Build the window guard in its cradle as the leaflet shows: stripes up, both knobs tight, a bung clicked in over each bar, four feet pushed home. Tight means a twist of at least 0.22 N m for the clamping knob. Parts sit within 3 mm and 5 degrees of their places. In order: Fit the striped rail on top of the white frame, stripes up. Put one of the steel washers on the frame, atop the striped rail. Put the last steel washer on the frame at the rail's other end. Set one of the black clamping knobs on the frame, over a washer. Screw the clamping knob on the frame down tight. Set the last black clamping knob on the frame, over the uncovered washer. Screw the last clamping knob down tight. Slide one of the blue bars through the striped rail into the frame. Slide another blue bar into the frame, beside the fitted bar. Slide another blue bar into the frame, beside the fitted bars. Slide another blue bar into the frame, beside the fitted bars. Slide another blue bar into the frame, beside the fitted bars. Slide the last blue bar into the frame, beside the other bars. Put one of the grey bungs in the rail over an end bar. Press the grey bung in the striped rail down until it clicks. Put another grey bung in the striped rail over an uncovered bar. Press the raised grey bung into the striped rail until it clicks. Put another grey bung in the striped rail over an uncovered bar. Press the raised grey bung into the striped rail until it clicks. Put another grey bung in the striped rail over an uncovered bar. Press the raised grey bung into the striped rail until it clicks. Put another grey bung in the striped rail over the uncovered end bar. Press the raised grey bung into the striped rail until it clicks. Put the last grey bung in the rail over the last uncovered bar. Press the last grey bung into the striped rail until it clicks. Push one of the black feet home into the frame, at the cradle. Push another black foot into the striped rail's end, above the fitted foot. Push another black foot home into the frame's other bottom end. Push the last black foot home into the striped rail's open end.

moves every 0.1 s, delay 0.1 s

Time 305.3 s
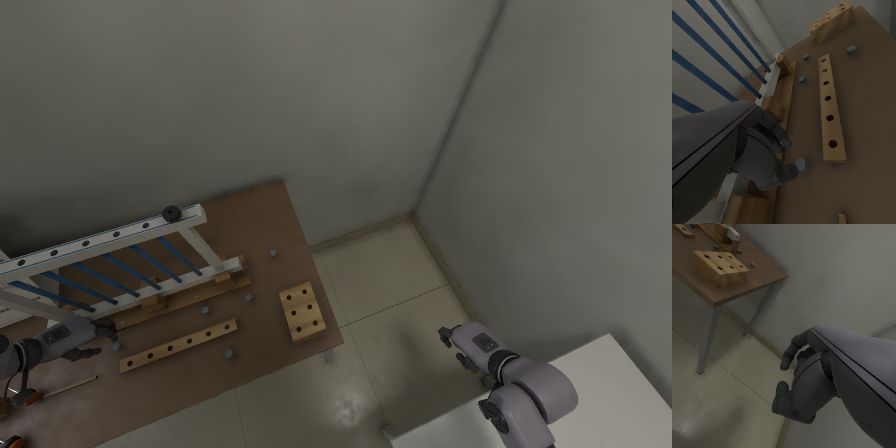C561 R566687271500600500456500590007t516531608i522562610m505544574r489540566l473538559e592637171 L352697277500600500436500423024t515473624i522434626m505434625r489460566l473462560e376621197 E494560

hold
L501509499
L501519499
L502523499500499500500
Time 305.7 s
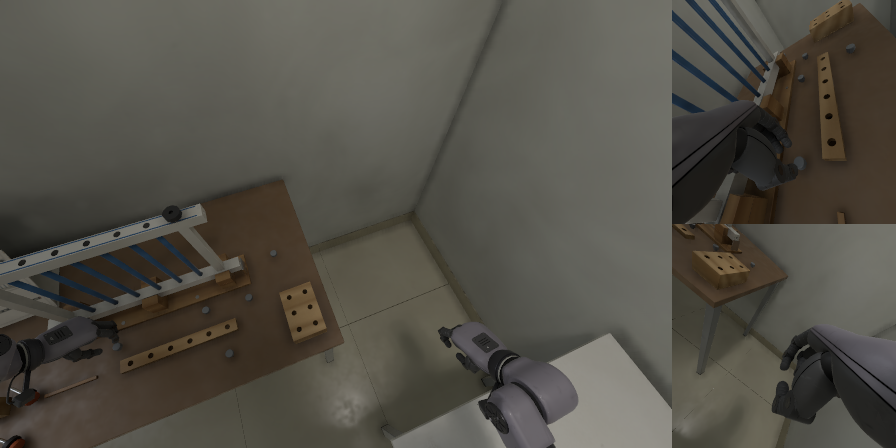C561 R566687271500600500456500590007t516531608i522562610m505544574r489540566l473538559e593637171 L353702277500600500436500423024t515473624i522434626m505434625r489460566l473462560e377623198 E494560

L501520500
L500516500
L500511500
hold
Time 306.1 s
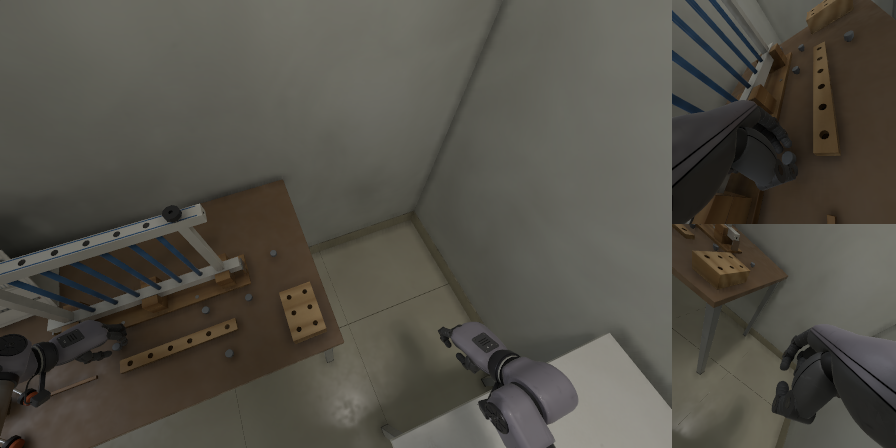C561 R566687271500600500456500590007t516531608i522562610m505544574r489540566l473538559e592637171 L353708277500600500437500423024t515473624i522434626m505434625r489460566l473462560e381627202 E494560

hold
hold
Lt500496500i500505499m500503500
Lt500495500i499506499m500504500
Lt500495500i499506500m500504500
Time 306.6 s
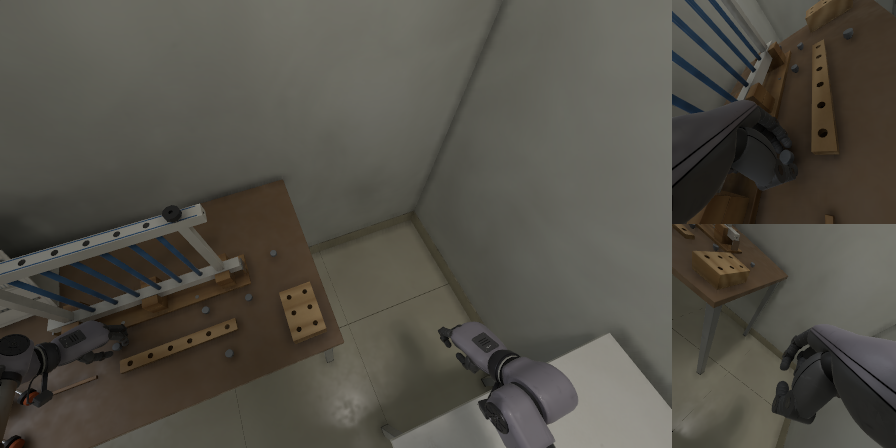C561 R566687271500600500456500590007t516531608i522562610m505544574r489540566l473538559e593637171 L353708277500600500437500423018t515470624i522438625m505436625r489460566l473462560e381627202 E494560

Lt500496500i500504500m500504500
Lt500498500i500504500m500505500
Lt501496499i500502499m500502499
L500501500t502485495i499506498m500505497r500500498l500500498
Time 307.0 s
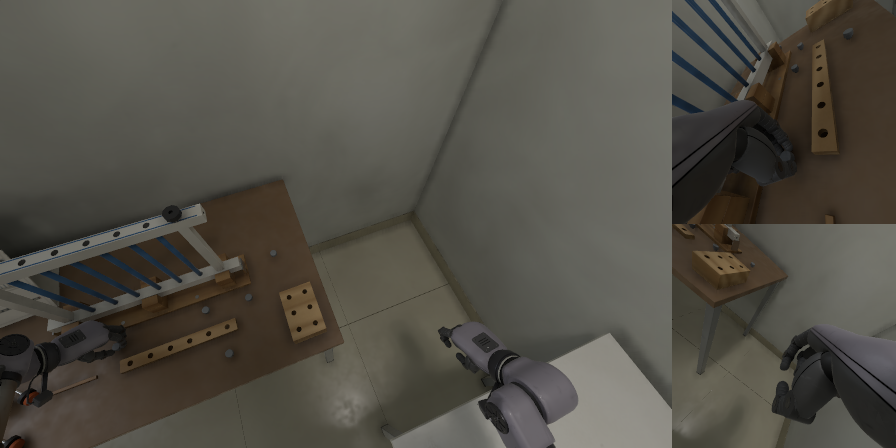C561 R566687271500600500456500590007t516531608i522562610m505544574r489540566l473538559e593637171 L353708277500600500437500423014t515469625i521441625m505439626r489460566l473462560e381627202 E494560

Lt503474490i499511496m500509495r500500497
Lt503473488i499513495m500512494l500500497
Lt502474489i499514494m500513494r500500497
Lr500500497l500500498
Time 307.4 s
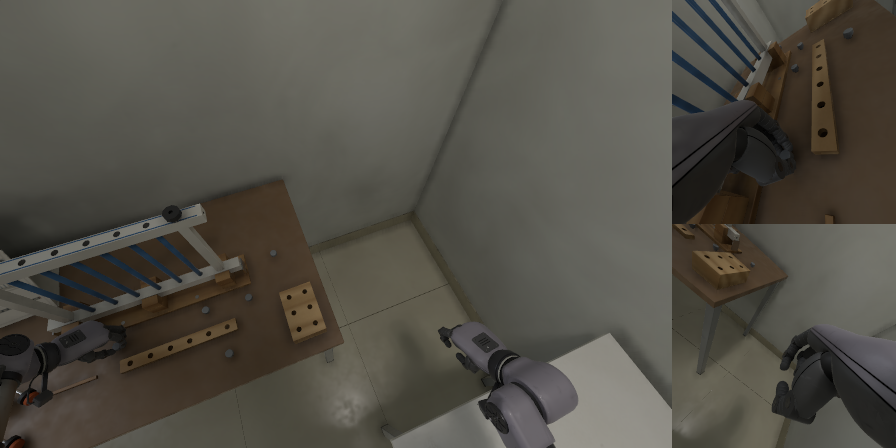C561 R566687271500600500456500590007t516531608i522562610m505544574r489540566l473538559e593637171 L353708277500600500437500423010t515465623i521441625m505439625r489460563l473462557e381627202 E494560

Li499514495l500500498
Li499513495r500500497l500500498
hold
Lr500499497l500499498
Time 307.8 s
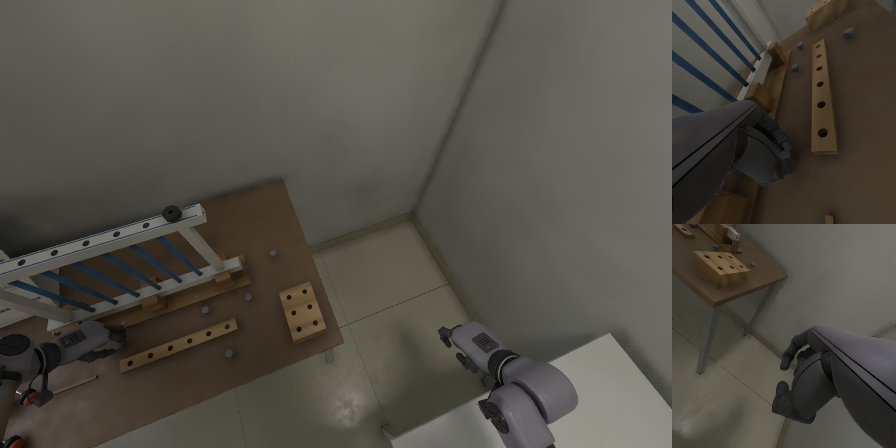C561 R566687271500600500456500590007t516531608i522562610m505544574r489540566l473538559e593637171 L353708277500600500437500423010t515465624i521442625m505439625r489460560l473462555e381627202 E494560

L499500500
hold
Lr500499499l500499498
hold
hold
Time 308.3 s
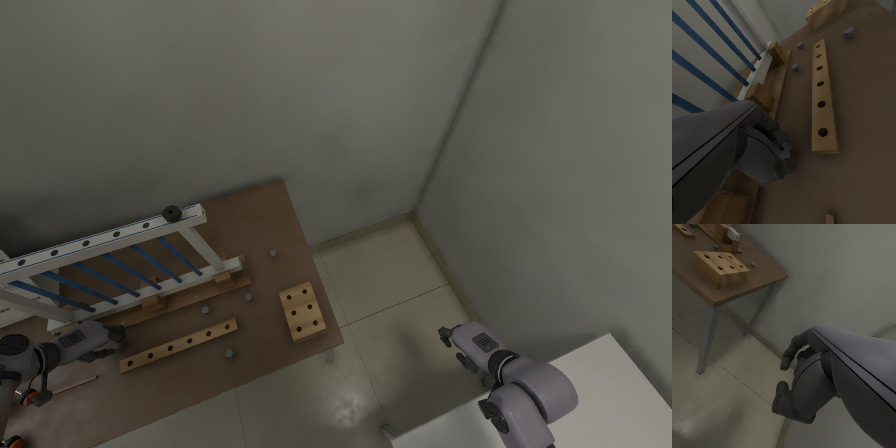C561 R566687271500600500456500590007t516531608i522562610m505544574r489540566l473538559e593637171 L353708277500600500437500423010t515465624i521442625m505439625r488458557l472460551e381627203 E494560

L500490500r500499499l500499499
L501478501
L508468504
L518464507
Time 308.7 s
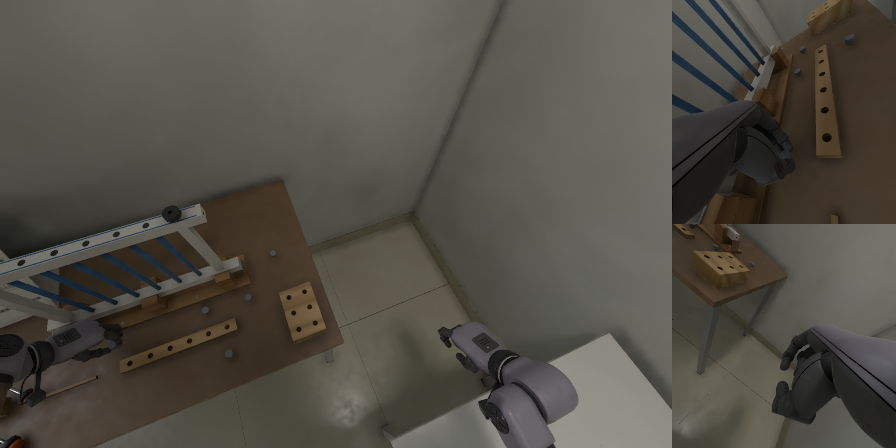C561 R566687271500600500456500590007t516531608i522562610m505544574r489540566l473538559e593637171 L355699278499600500437500422010t515465624i521442625m505439625r488457556l472460551e378623198 E494560

L530462510
L537462511
L539462512
L539461512
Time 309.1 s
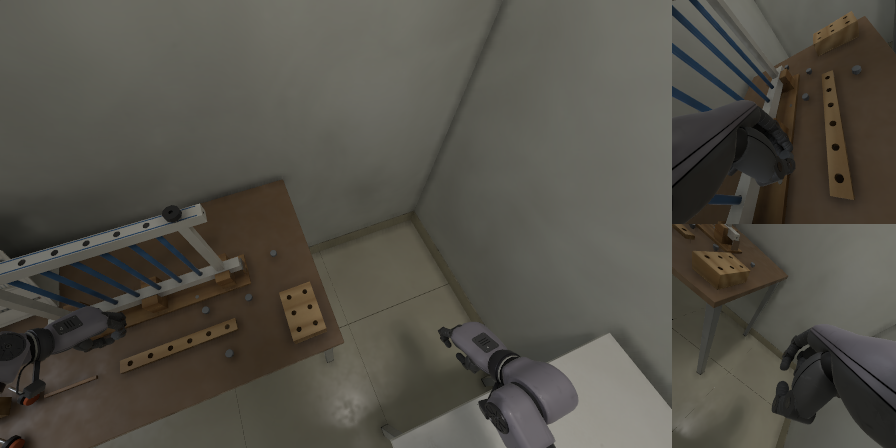C561 R566687271500600500456500590007t516531608i522562610m505544574r489540566l473538559e593637171 L367685281499600500437499422010t514465624i521442625m505439625r488457556l472460551e372616190 E494560

L538461512
L537460511
L534459511
L532457511
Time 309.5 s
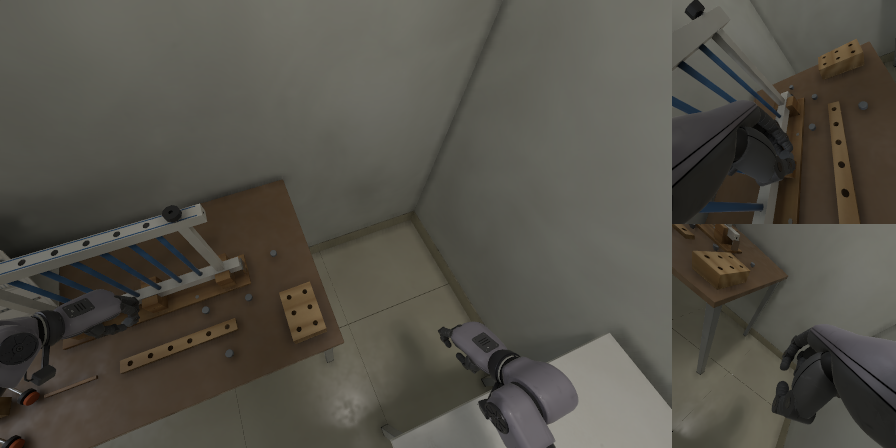C561 R566687271500600500456500590007t516531608i522562610m505544574r489540566l473538559e593637171 L384666286499600500437500422010t514465624i521442625m505439625r488457556l472460551e369609188 E494560

L529454512500501499500
L525453512
L520451513
L514449513
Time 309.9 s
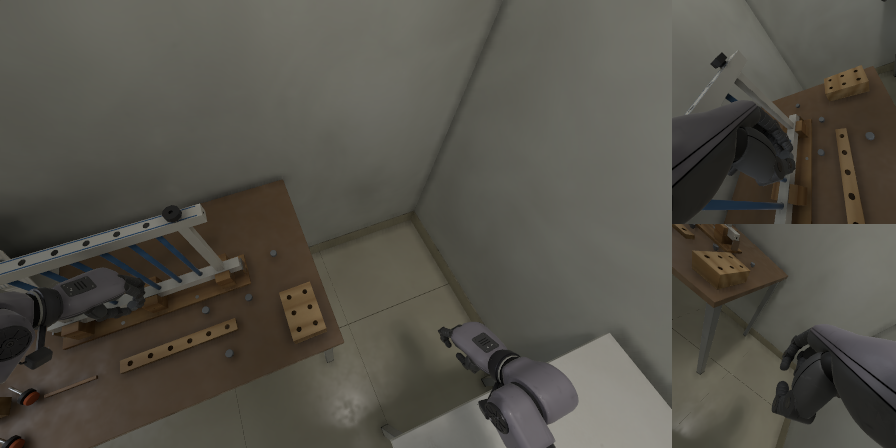C561 R566687271500600500456500590007t516531608i522562610m505544574r489540566l473538559e592637171 L393647291499600500437500423010t514465624i521442625m505439625r488457556l472460551e366605193 E494560

L505449514
L496450516
L485452517
L475458517t504475490m500514494
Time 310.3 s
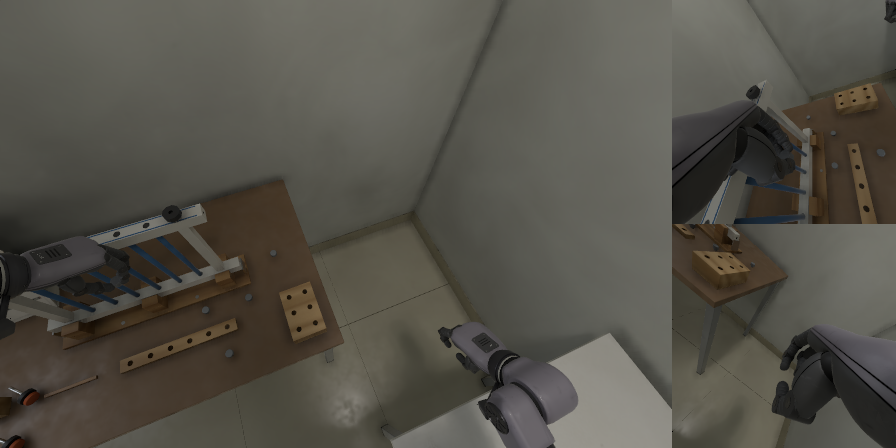C561 R566687272500600500456500590007t516531608i522562610m505544574r489540566l473538559e592637171 L390626298500600500437500423010t514465624i521442625m505439625r488457556l472460551e365603202 E494560

L464466517
L458474517
L454484516
L455493514
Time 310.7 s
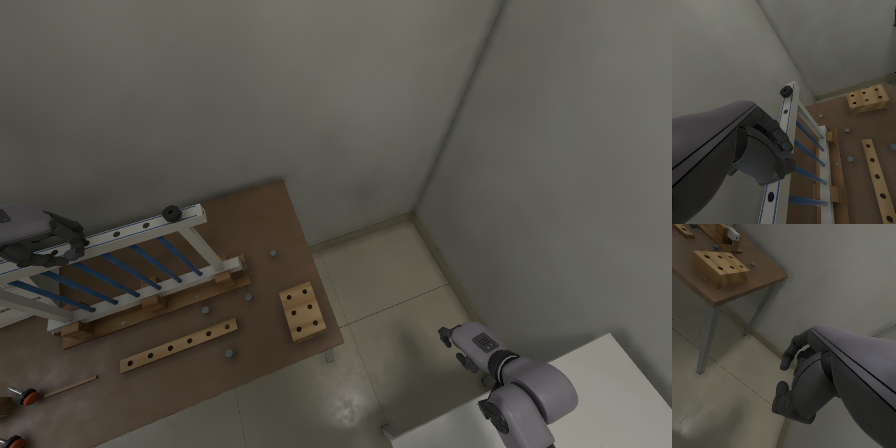C561 R566687272500600500456500590007t516531608i522562610m505544574r489540566l473538559e592637171 L376617304500600500436500423010t515465624i521442625m505439625r488457556l472460551e367604214 E494560

L464503510
L477509506
L489509503
L496504501
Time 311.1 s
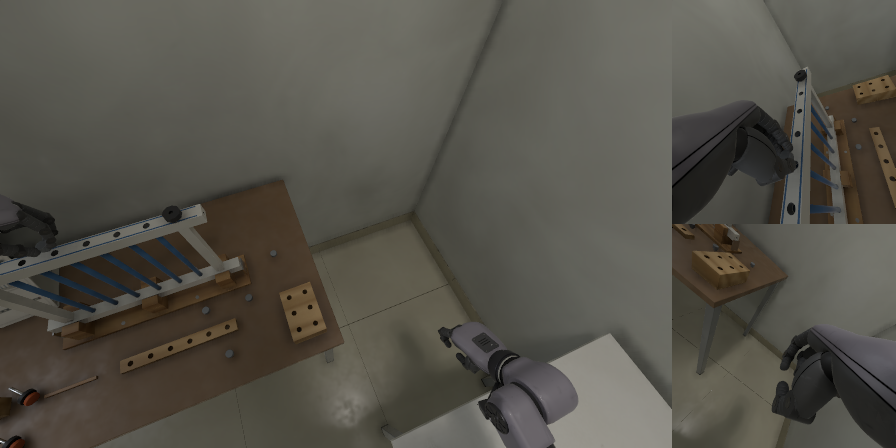C561 R566687271500600500456500590007t516531608i522562610m505544574r489540566l473538559e593637171 L365619307500600500436500423010t515465624i521442625m505439625r488457556l472460551e370605221 E494560

hold
hold
hold
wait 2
L500505499502500499500
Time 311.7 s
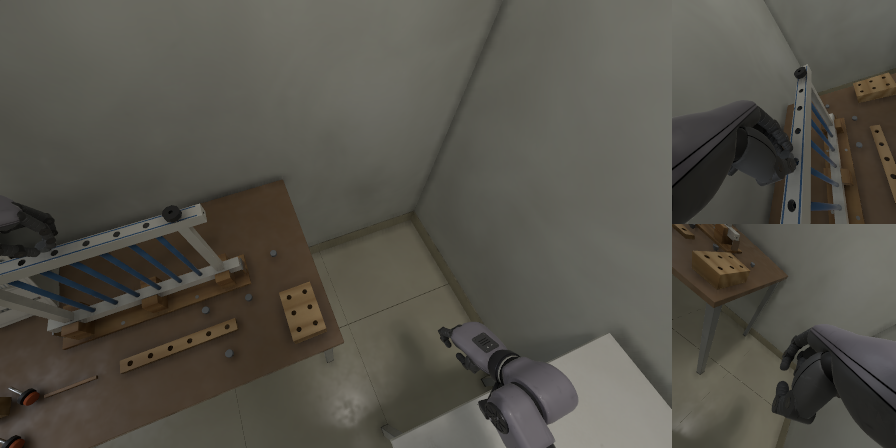C561 R566687271500600500456500590007t516531608i522562610m505544574r489540566l473538559e593637171 L365619307500600500436500423010t515465624i521442625m505439625r488457556l472460551e370605221 E494560

L500510497503500499500
L499512496503500499500
L499510498
L499508499
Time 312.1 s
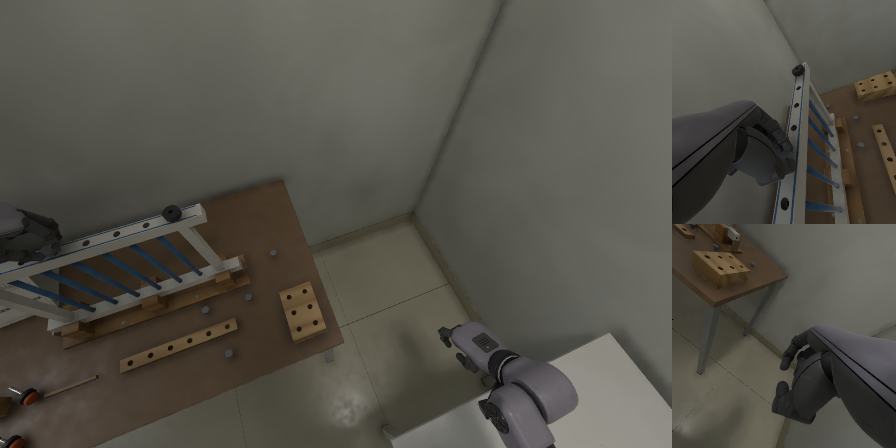C561 R566687272500600500456500590007t516531608i522562610m505544574r489540566l473538559e593637171 L365623307501600504436504423010t515465624i521442625m505439625r488457556l472460551e368604215 E494560

L499509498
L499508498
hold
Lt502476490
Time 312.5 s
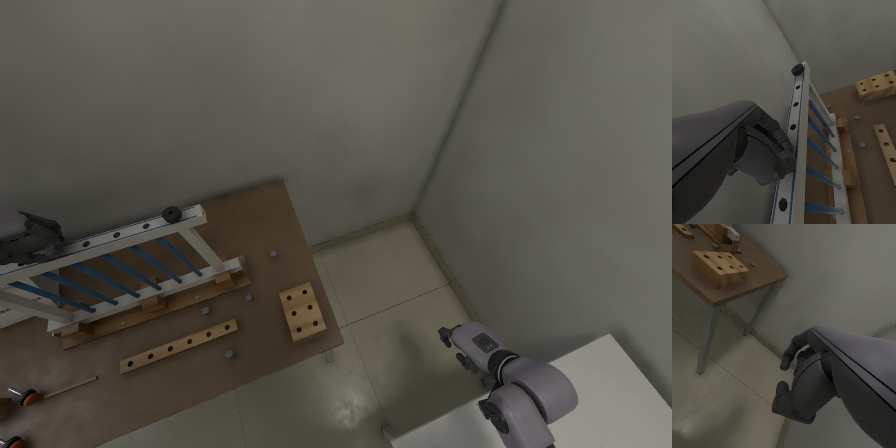C561 R566687272500600500456500590007t516531608i522562610m505544574r489540566l473538559e593637171 L365624306501600504436504423010t515465624i521441625m505439625r488457556l472460551e368604214 E494560

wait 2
L498508498
L498509497
hold
Lt503475489m500513494
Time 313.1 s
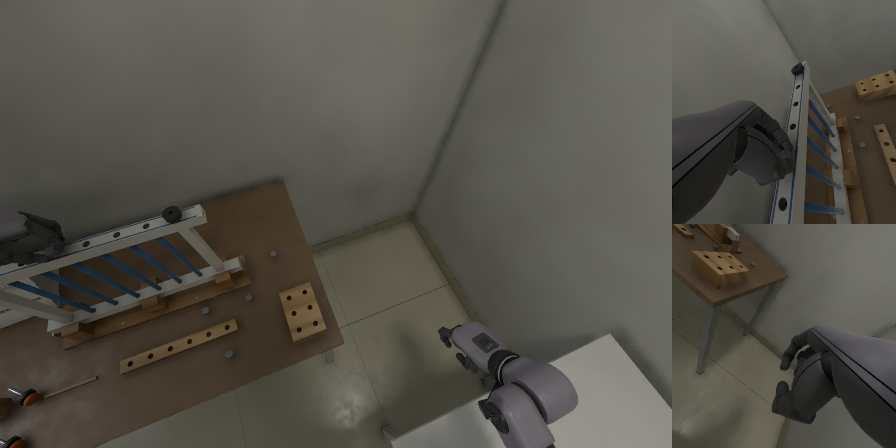C561 R566687272500600500456500590007t516531608i522562610m505544574r489540566l473538559e592637171 L365624306501600504436504423010t515465623i522441625m505439625r488457556l472460551e368604214 E494560

L499503498
L500499499t502481493i499511496m500510496
L500498500t501494498i500504499m500504499
Lt500501500i500499500m500501500
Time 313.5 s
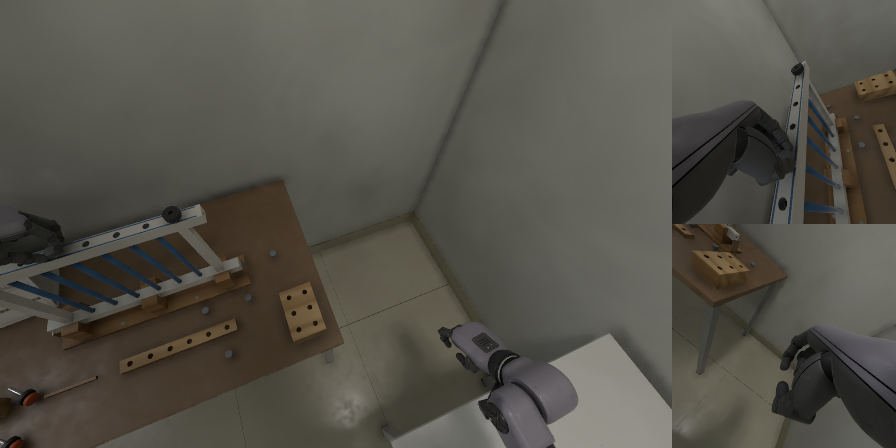C561 R566687271500600500456500590007t516531608i522562610m505544574r489540566l473538559e593637171 L365624306501600504436504423011t515465624i522441625m505438625r488457556l472460551e368604215 E494560

Lm500499500
Lt500500499i500499500
Lt500501500m500499500
L500499500i500499500m500499499
L501493502498500500500
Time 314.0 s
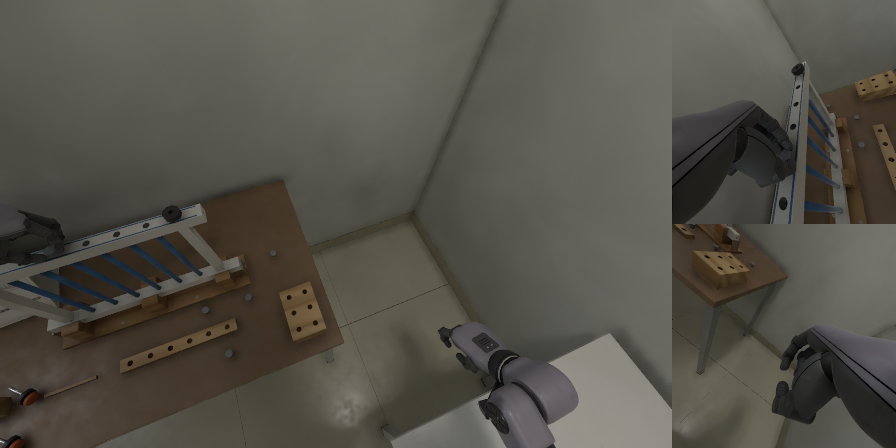C561 R566687271500600500456500590007t516531608i522562610m505544574r489540566l473538559e593637171 L365623306501600504436503423015t515467623i522438626m505436626r488457556l472460551e368604215 E494560

L501487504496500501500i500499499
L501488504t500501500r500500501l500500501
Lt500502500i500499500m500501500r500501505l500501504
L500500500l501503505
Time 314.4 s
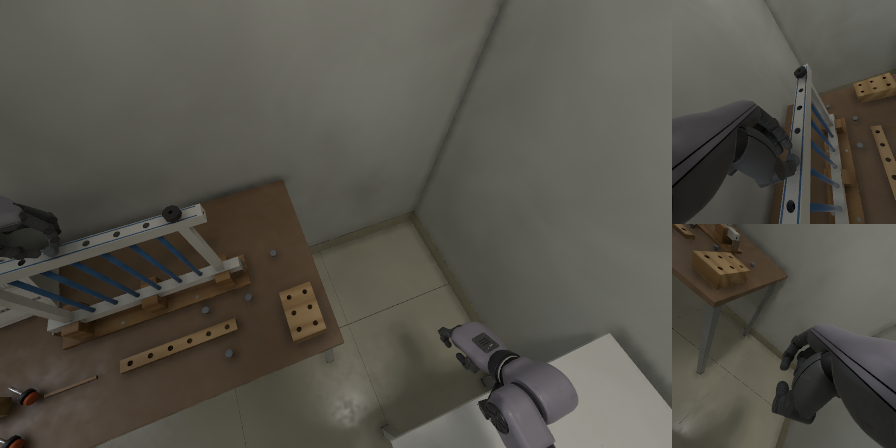C561 R566687272500600500456500590007t516531608i522562610m505544574r489540566l473538559e592637171 L365619307500600500436500423017t515468624i522437625m505435625r488458557l472460552e370605221 E494560

Lt500500501r500502509l501503508
Lt500497500i500504500m500503500
Lt500496500i500505500m500504500
Lt500496500
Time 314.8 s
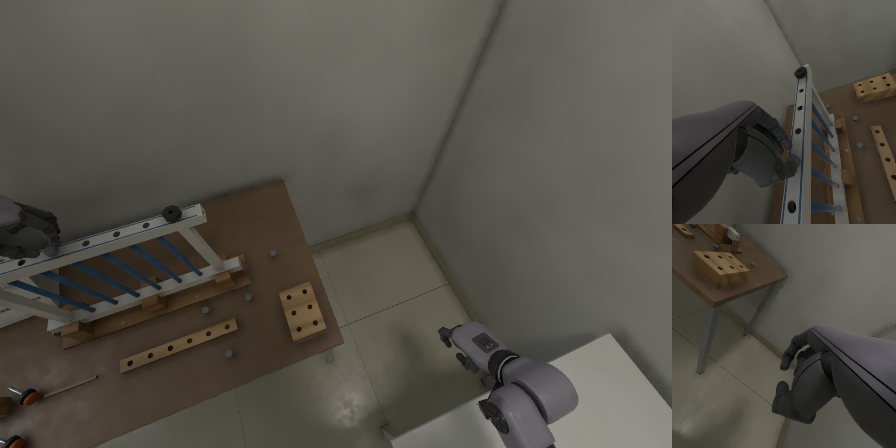C561 R566687271500600500456500590007t516531608i522562610m505544574r489540566l473538559e593637171 L365620308500600500436500423013t515467624i522440625m505438625r489460566l473463560e370605221 E494560

Lt500497500i500505500m500504500
Lt500497500i500505500m500504500
Lt500496500i500505500m500504500
Li499505500m500504500
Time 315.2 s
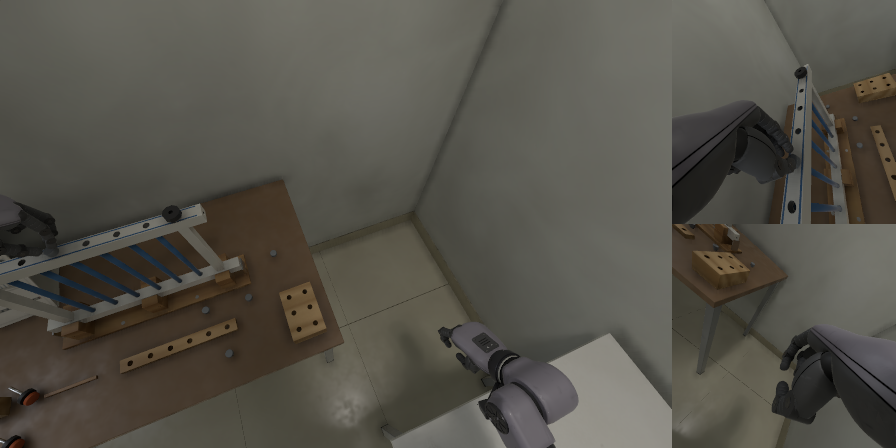C561 R566687271500600500456500590007t516531608i522562610m505544574r489540566l473538559e593637171 L365620307500600500436500423005t515464624i521445625m505442625r489460566l473463560e370605221 E494560

Lt500496500i500504500m500504500
Lt500496500m500504500
Lt500496500m500504500
L499504499t500497499i500503499m500501500
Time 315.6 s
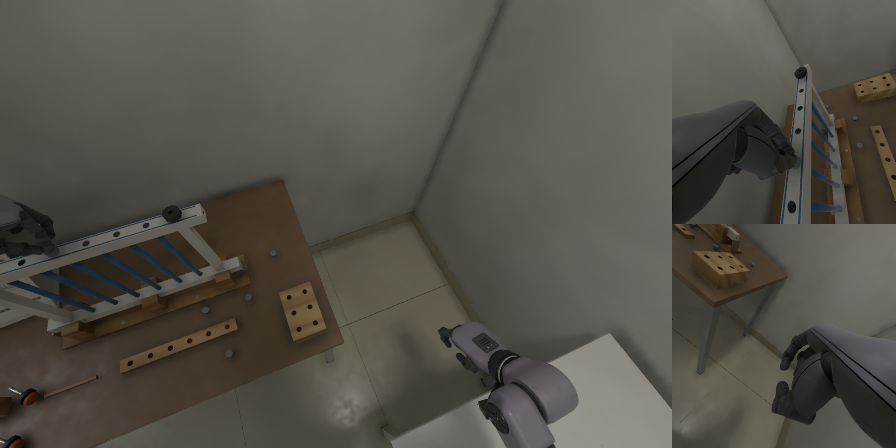C561 R566687271500600500456500590007t516531608i522562610m505544574r489540566l473538559e593637171 L365620307500600500436500423000t515460624i521448626m505448625r489460566l473463560e370605221 E494560

L499508499t501488496i499508497m500505498r500500498l500499498
L498510498t502486495i499509497m500506497r500500497l500500497
L497511497t501496499i500504499m500501500r500500497
L497515496t502488496i499509497m500504498r500500497l500500498
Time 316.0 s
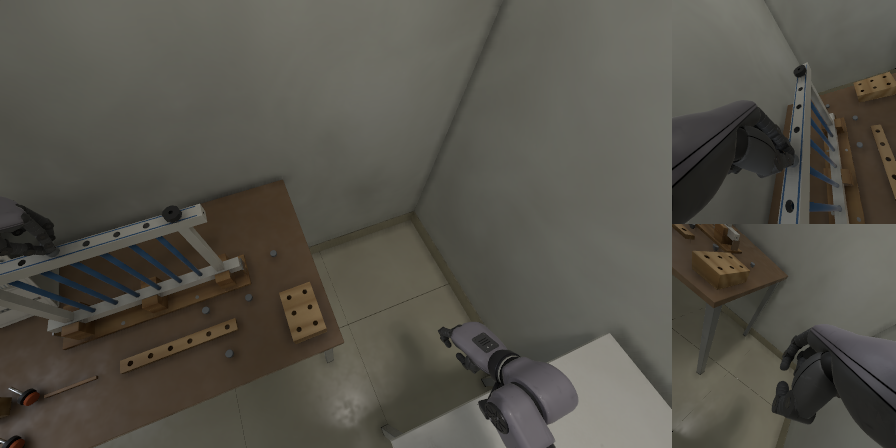C561 R566687272500600500456500590007t516531608i522562610m505544574r489540566l473538559e593637171 L364621307500600501436501423000t515457624i521448626m505450624r489459564l473463558e370605219 E494560

L497516495t503478490i499514494m500509495r500500497l500500498
L498517495t504474487i499516492m500511493l500500498
Lt503477489i499516493m500509495r500500497l500500498
Lt503476488i499517492m500509494l500500498
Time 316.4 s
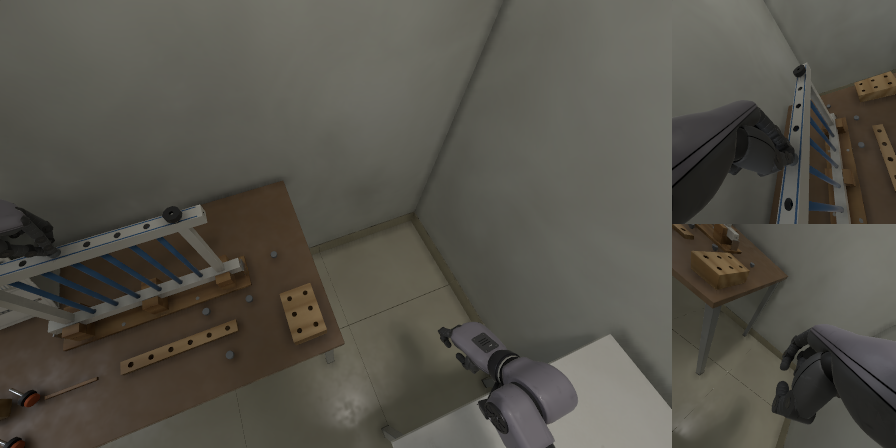C561 R566687272500600500456500590007t516531608i522562610m505544574r489540566l473538559e593637170 L364622307501600502436502423000t515454623i521447626m505452623r489459560l473463555e369605217 E494560

Lm500509495r500499497l500499498
L498515496l500499498
L500506497r500499498l500499498
L503496499
